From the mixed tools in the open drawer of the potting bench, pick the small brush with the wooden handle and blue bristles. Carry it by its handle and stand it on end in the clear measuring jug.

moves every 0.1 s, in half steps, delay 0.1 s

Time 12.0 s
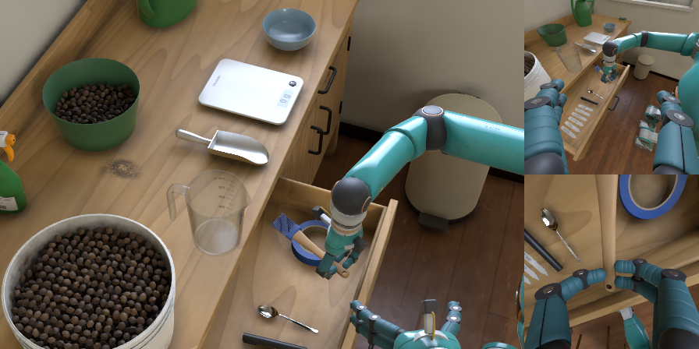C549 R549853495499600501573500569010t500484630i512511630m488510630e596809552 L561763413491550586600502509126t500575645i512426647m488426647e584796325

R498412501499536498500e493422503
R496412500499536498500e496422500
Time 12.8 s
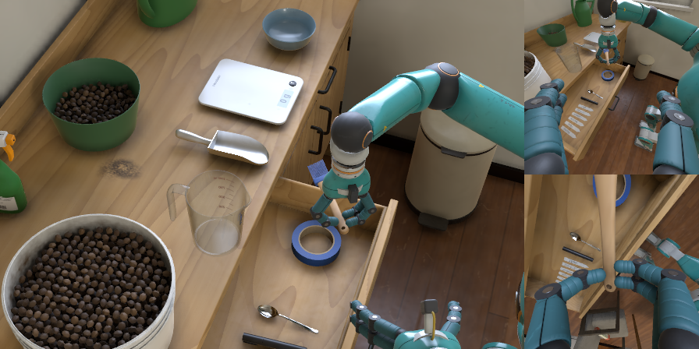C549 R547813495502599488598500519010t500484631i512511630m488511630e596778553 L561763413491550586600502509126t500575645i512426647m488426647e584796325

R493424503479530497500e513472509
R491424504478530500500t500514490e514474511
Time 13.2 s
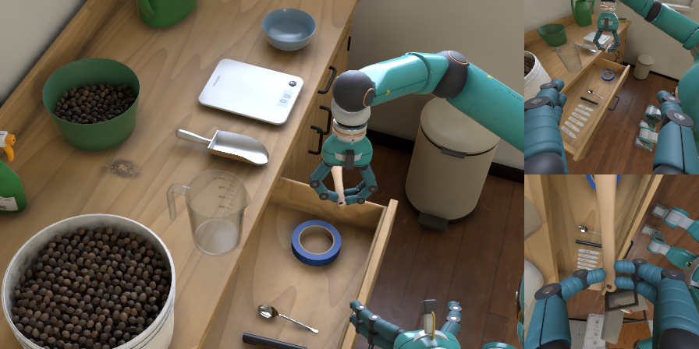C549 R545797496498596471600500495010t500484631i512511630m488511630e599773555 L561763413491550586600502509126t500575645i512426647m488426647e584796325

R478426506477528502500
R474428506478528504500
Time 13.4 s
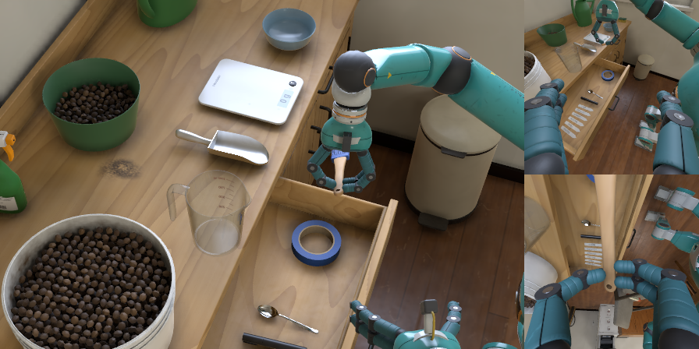C549 R543788496494593463599500485010t500484631i512511630m488511630e600770556 L561763413491550586600502509126t500575645i512426647m488426647e584796325

R470432506478530506500
R465436506477530507500
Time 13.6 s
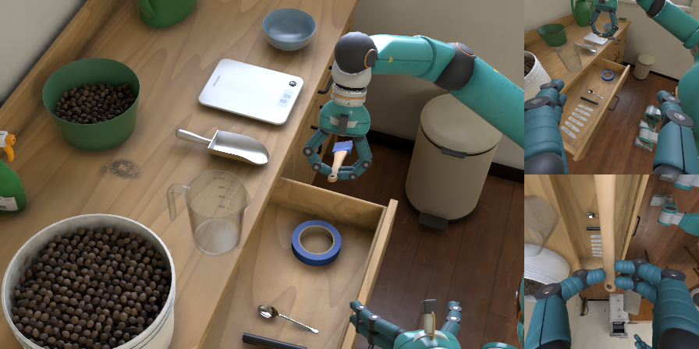C549 R541783497490590458597500476010t500484631i512511630m488511630e600769556 L561763413491550586600502509126t500575645i512426647m488426647e584796325

R459438507478528509500
R452442507478528509500t500514489m500492497
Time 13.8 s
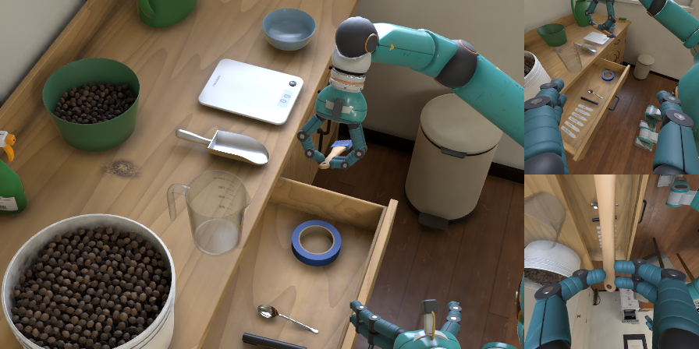C549 R536776497483586452594500466010t500484631i512511630m488511630e601767556 L561763413491550586600502509126t500575645i512426647m488426647e584796325

R445448506478528510500
R442454508477528513500
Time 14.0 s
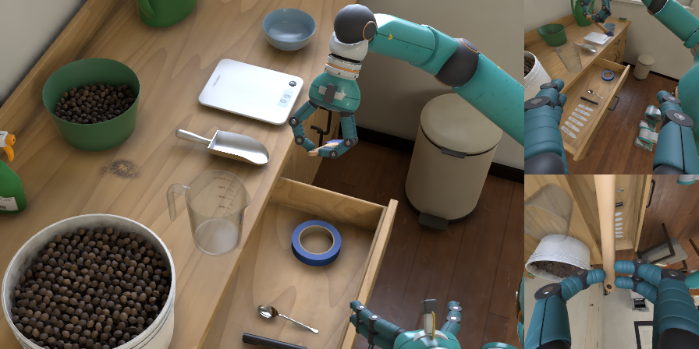C549 R529768498472580446589500454010t500484630i512511630m488511630e601765554 L561763413491550586600502509126t500575645i512426647m488426647e584796325

R439460507478528515500
R435464507478526515500
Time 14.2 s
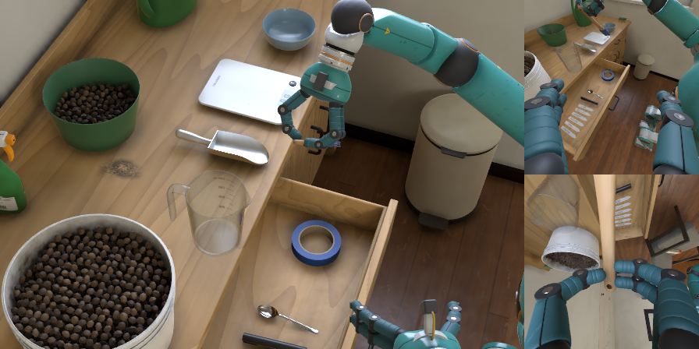C549 R524764498465575444585500447010t500484630i512511630m488511630e601765554 L561763413491550586600502509126t500575645i512426647m488426647e584796325

R430468507479526517500
R428474508480528519500
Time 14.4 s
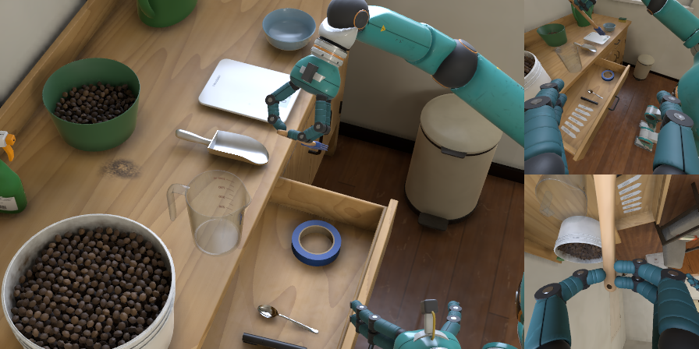C549 R516760499456568442579500439010t500484630i512511630m488511630e600765553 L561763413491550586600502509126t500575645i512426647m488426647e584796325

R426480507481526520500
R424484508479526521500
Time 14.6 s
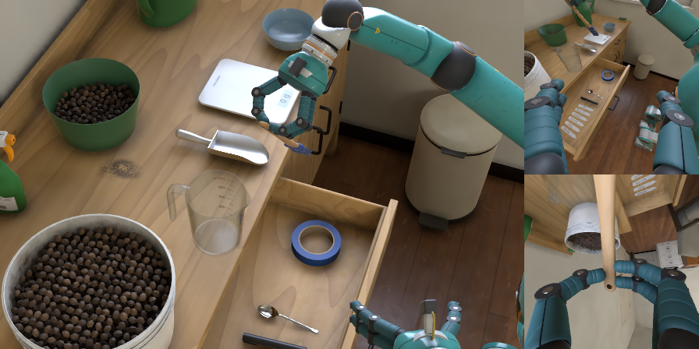C549 R508757500445560442573500431010t500484630i512511630m488511630e599765552 L561763413491550586600502509126t500575645i512426647m488426647e584796325

R421492507480526523500
R421498507482524522500
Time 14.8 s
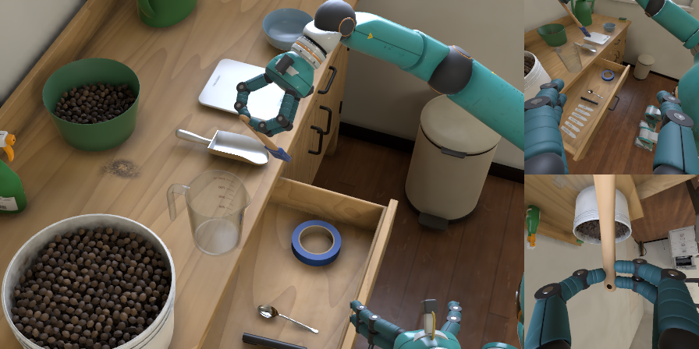C549 R497756501433549444564500423010t500484630i512511630m488511630e597768550 L561763413491550586600502509126t500575645i512426647m488426647e584796325

R423506506483522524500
R425510505484520523500
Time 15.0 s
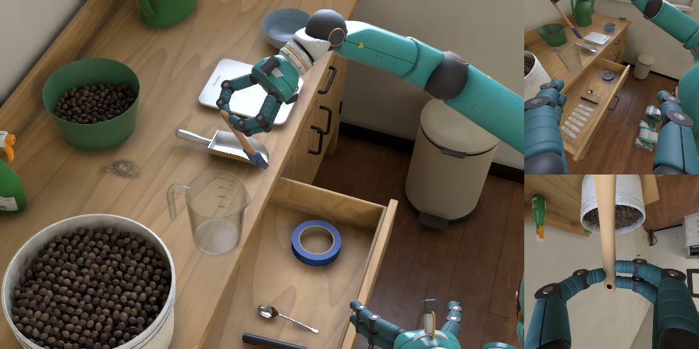C549 R491756501427542446559500419010t500484630i512511630m488511630e596769549 L561763413491550586600502509126t500575645i512426647m488426647e584796325

R440512505489516519500
R457510503492510515500
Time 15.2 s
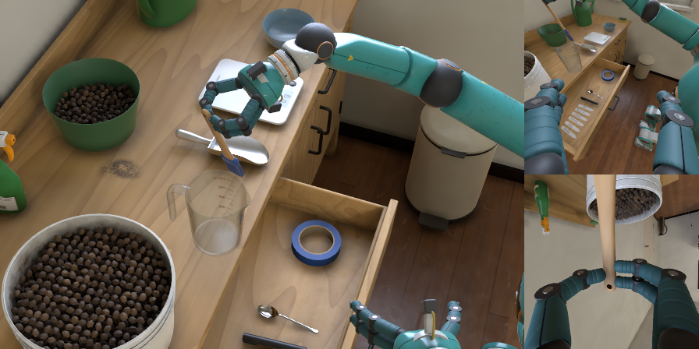C549 R481757502419532450553500415010t500484630i512511630m488511630e593774546 L560763413491550586600502509126t500575645i512426647m488426647e584796325

R479506501
R495504503499502503500
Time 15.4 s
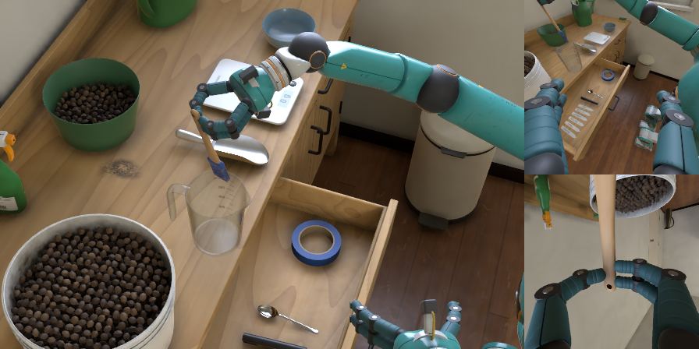C549 R479758502418528451551500414010t500484630i512511630m488511630e592775546 L561763413491550586600502509126t500575645i512426647m488426647e584796325

hold
hold
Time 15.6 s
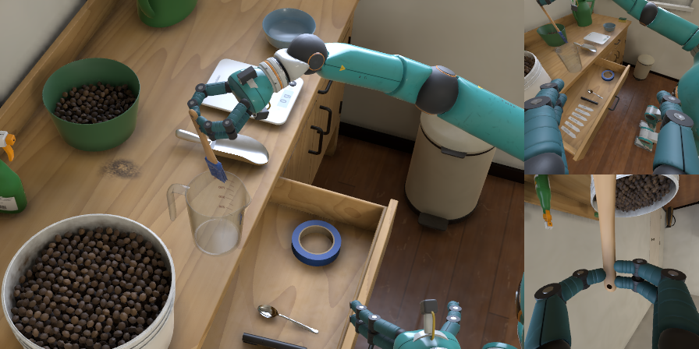C549 R478758502417527451551500414010t500484630i512511630m488511630e592775546 L561763413491550586600502509126t500575645i512426647m488426647e584796325

R501514497
R501534497
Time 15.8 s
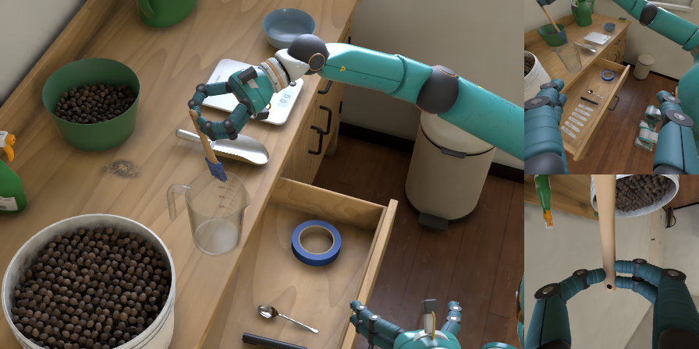C549 R479759502417527451551500414010t500484630i512511630m488511630e592776546 L561763413491550586600502509126t500575645i512426647m488426647e584796325

R502558499
R500574500
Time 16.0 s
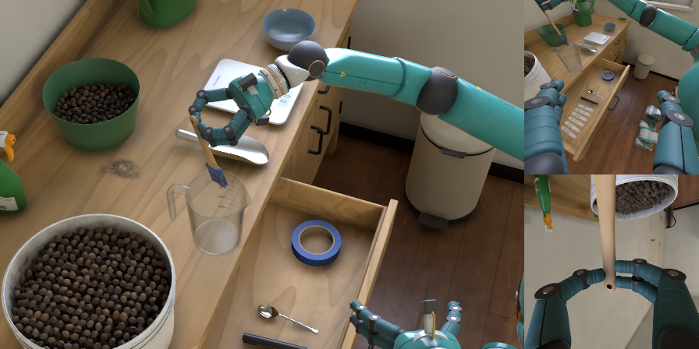C549 R479762502417527451551500414010t500484630i512511630m488511630e592778547 L561763413491550586600502509126t500575645i512426647m488426647e584796325

R499582498
R501582497
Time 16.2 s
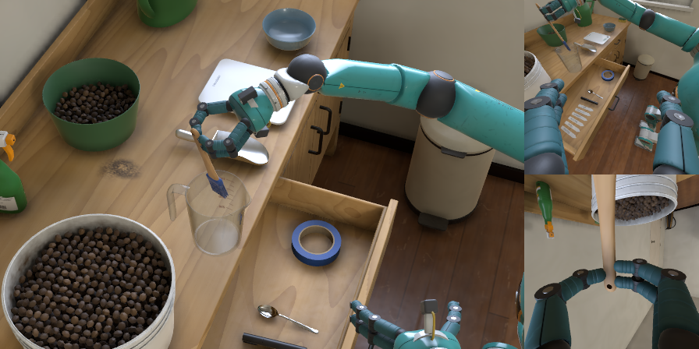C549 R479773501417528451551500414010t500484630i512511630m488511630e594785551 L561763413491550586600502509126t500575645i512426647m488426647e584796325

R502578499
R500574500t500515488m500493498
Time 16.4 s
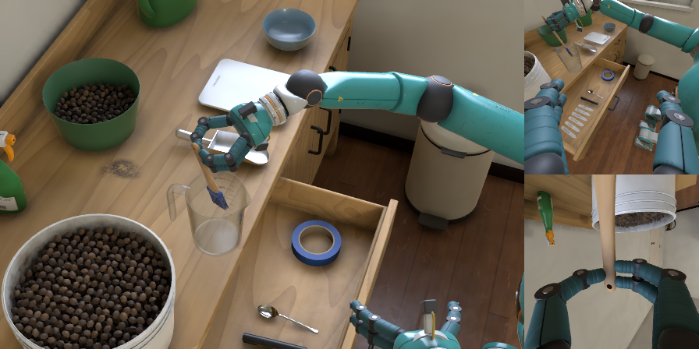C549 R479780501417528451551500414010t500484630i512511630m488511630e594788552 L561763413491550586600502509126t500575645i512426647m488426647e584796325

R500566500
R502558499
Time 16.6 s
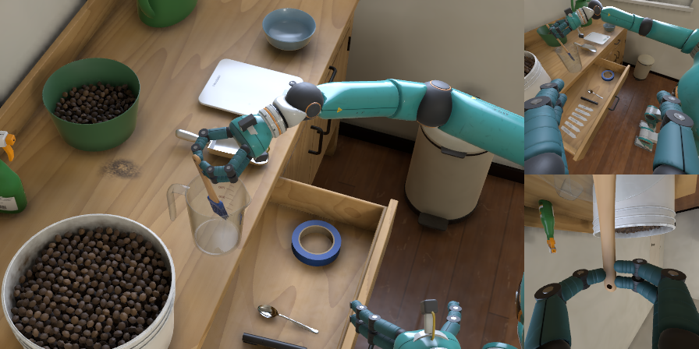C549 R479789501417527451551500414010t500484630i512511630m488511630e595794553 L561763413491550586600502509126t500575645i512426647m488426647e584796325

R500552500
R500546500
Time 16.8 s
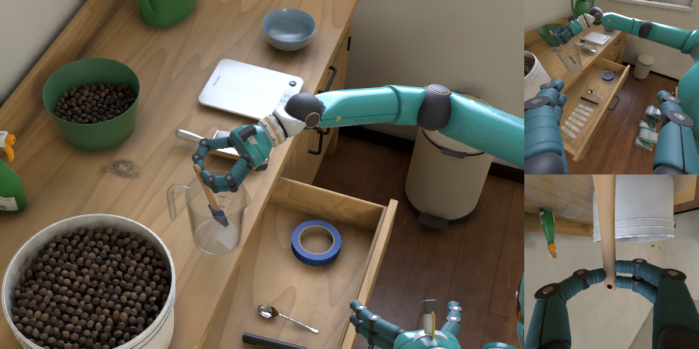C549 R479794501417527451551500414010t500484630i512511630m488511630e596796554 L561763413491550586600502509126t500575645i512426647m488426647e584796325

R500538500
R500532500
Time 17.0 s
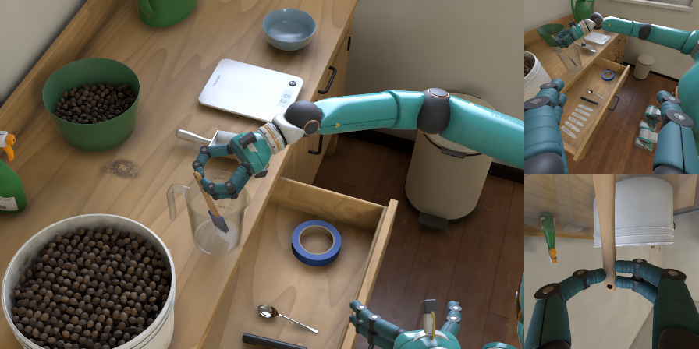C549 R479799501417527451551500414010t500484630i512511630m488511630e596799554 L561763413491550586600502509126t500575645i512426647m488426647e584796325

R500522500
R500516500
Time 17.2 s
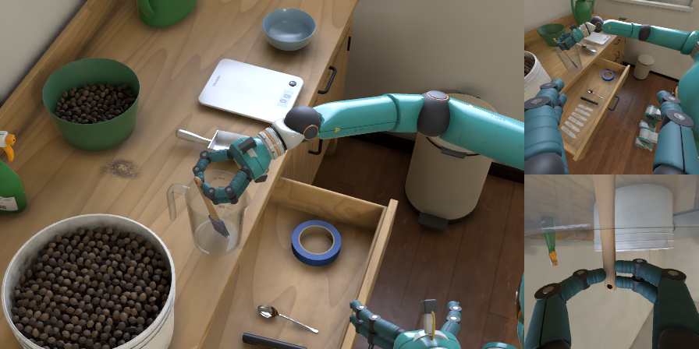C549 R479802501417527451551500414010t500484630i512511630m488511630e597801554 L561763413491550586600502509126t500575645i512426647m488426647e584796325

R500512500
hold
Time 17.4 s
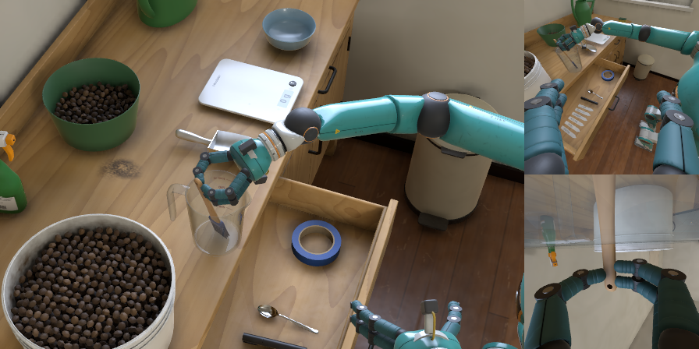C549 R479802501417527451551500414010t500484630i512511630m488511630e597801554 L561763413491550586600502509126t500575645i512426647m488426647e584796325

hold
R499506503t500511492i500493497m500494498
R500500504t500504497i500498499m500498499
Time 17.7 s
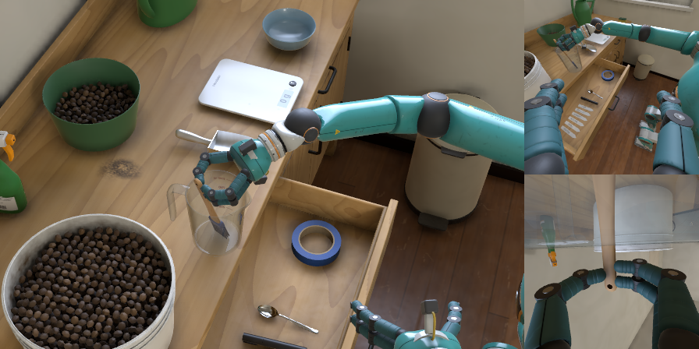C549 R479802501417527451551500414010t500484630i512511630m488511630e596802554 L561763413491550586600502509126t500575645i512426647m488426647e584796325

R501498502t500499500i500501500m500501500
R501498502t500498500i500502500m500502500
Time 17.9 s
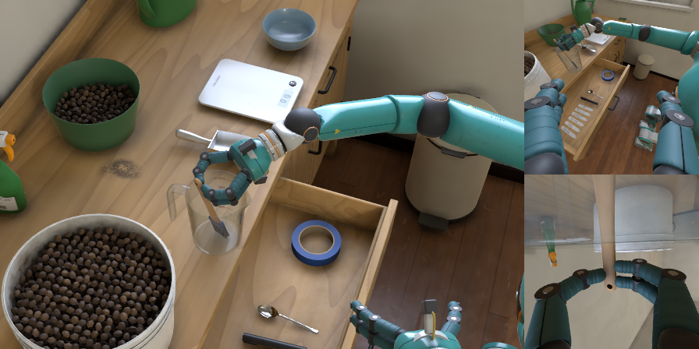C549 R479802501417527451551500414010t500484630i512511630m488511630e597801554 L561763413491550586600502509126t500575645i512426647m488426647e584796325

R504492505503500496500t500497500i500504500m500504500
R511484508503500492500t500496500i500505500m500505500
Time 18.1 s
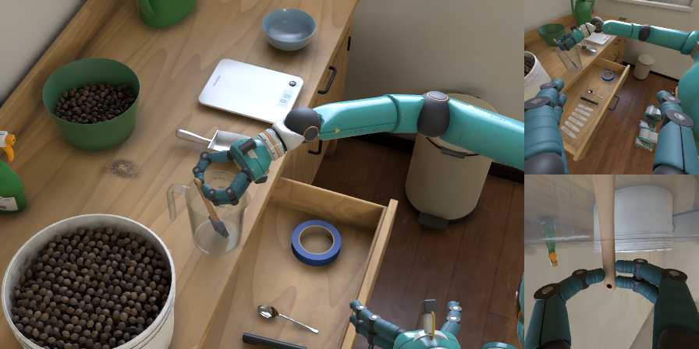C549 R479802501417528451551500414012t500483630i512512631m488512630e597801554 L561763413491550586600502509126t500575645i512426647m488426647e584796325

R520476510506500488500t500490500i500512500m500512500
R527470514510500484500t500484501i500519502m500519502
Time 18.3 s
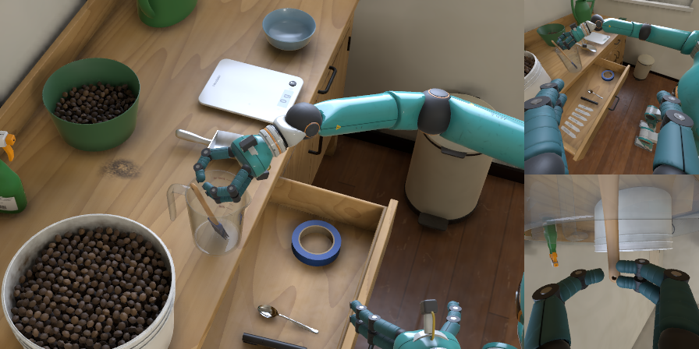C549 R480800503418532452551500414018t500480630i512515631m488515630e597797556 L561763413491550586600502509126t500575645i512426647m488426647e584796325

R535462521513500480500t500483507i500525513m500525513
R544456523512500479500t500477515i500528516m500528516
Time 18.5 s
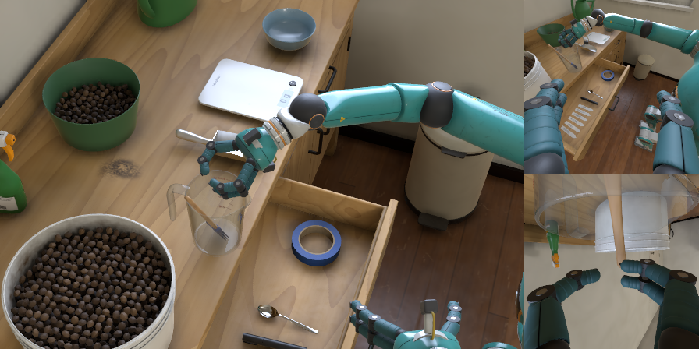C549 R484796504420539453551500414038t500471631i512526632m488526632e598792558 L561763413491550586600502509126t500575645i512426647m488426647e584796325

R551450528513500476500t500474513i500527512m500527512
R556448533515500475500t500471508i500527505m500527505
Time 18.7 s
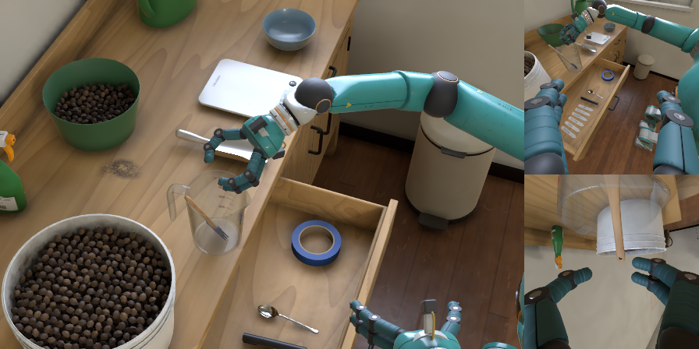C549 R489792507424547456551500414069t500458641i512544644m488544644e600786560 L561763413491550586600502509126t500575645i512426647m488426647e584796325

R552450530512498479500t500474503i500525501m500525501
R546458527509498482500t500482501
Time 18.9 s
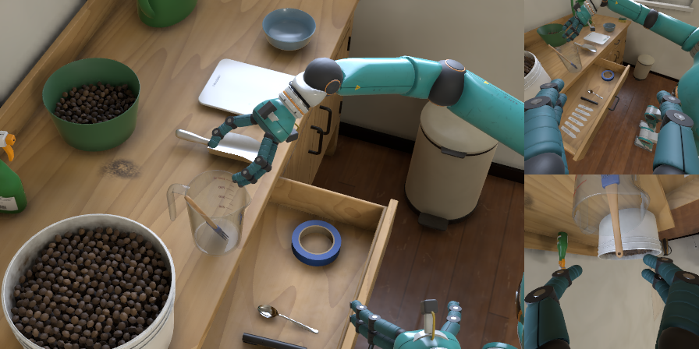C549 R495786511428556458551500414103t500440646i512560647m488560647e602780562 L561763413491550586600502509126t500575645i512426647m488426647e584796325

R535470521508500485500t500490500m500510500
R524480513506500490500t500496499i500503500m500503500
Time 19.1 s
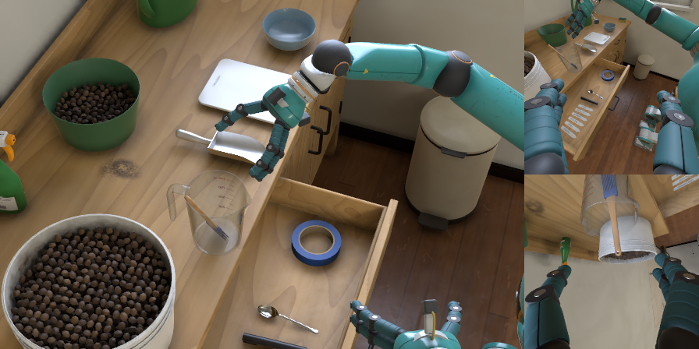C549 R500782514432561460551500414126t500428646i512573647m488573646e604777562 L561763413491550586600502509126t500575645i512426647m488426647e584796325

R512492506
R504498503
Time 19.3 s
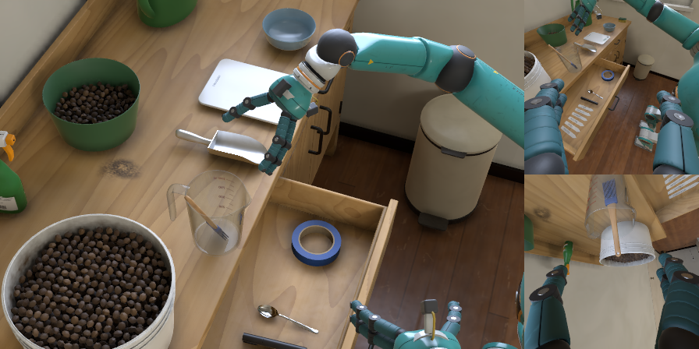C549 R502781515434564461551500414126t500426646i512574647m488574646e604776562 L561763413491550586600502509126t500575645i512426647m488426647e584796325

hold
hold
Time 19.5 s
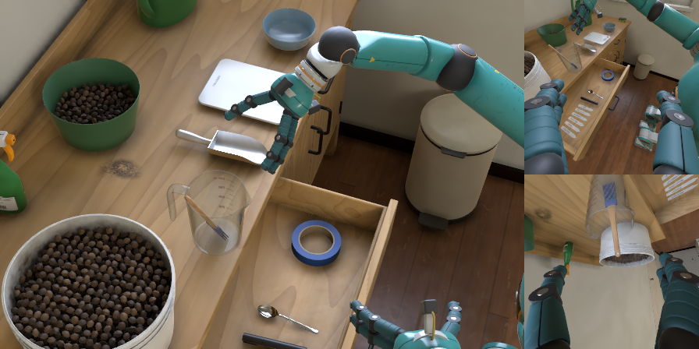C549 R503780515434564461551500414126t500425646i512574647m488574646e604776562 L561763413491550586600502509126t500575645i512426647m488426647e584796325

hold
hold
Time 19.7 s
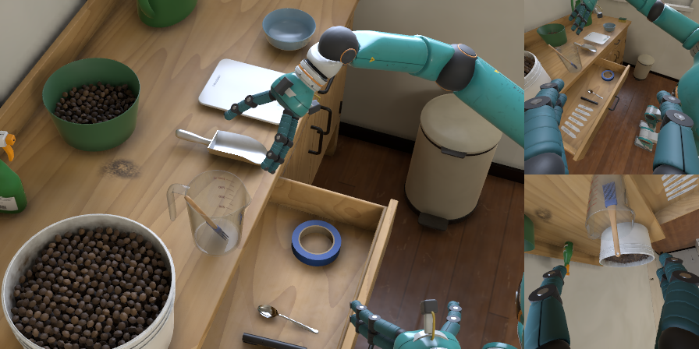C549 R503780515434564461551500414126t500425645i512574647m488574647e604776562 L561763413491550586600502509126t500575645i512426647m488426647e584796325

hold
hold
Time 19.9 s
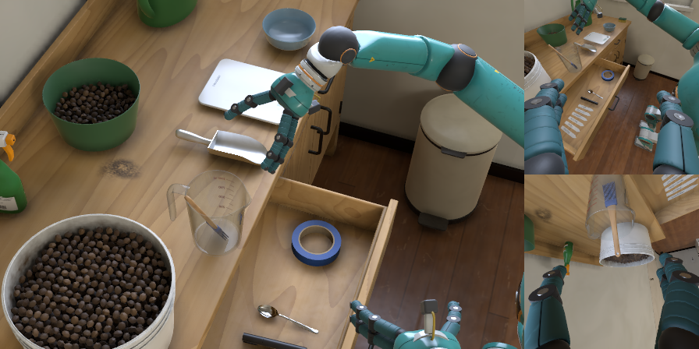C549 R502780515434564461551500414126t500425645i512574647m488574647e604776562 L561763413491550586600502509126t500575645i512426647m488426647e584796325

hold
hold
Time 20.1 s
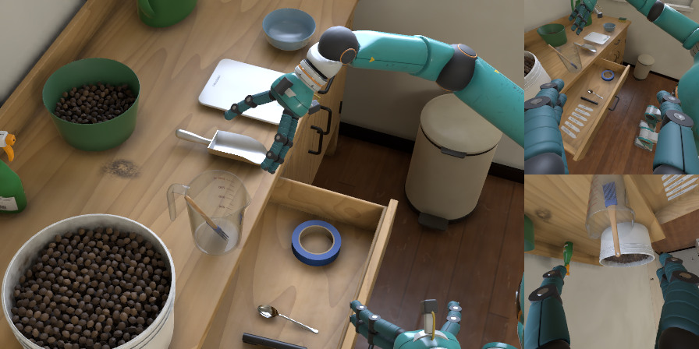C549 R502780515434564461551500414126t500425645i512574647m488574647e604776562 L561763413491550586600502509126t500575645i512426647m488426647e584796325

hold
hold
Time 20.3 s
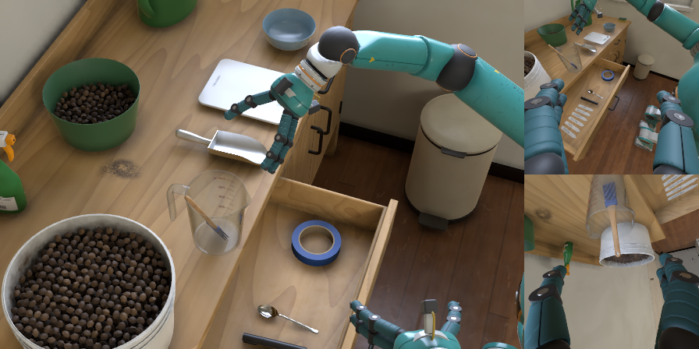C549 R502780515434564461551500414126t500425645i512574647m488574647e604776562 L561763413491550586600502509126t500575645i512426647m488426647e584796325

done
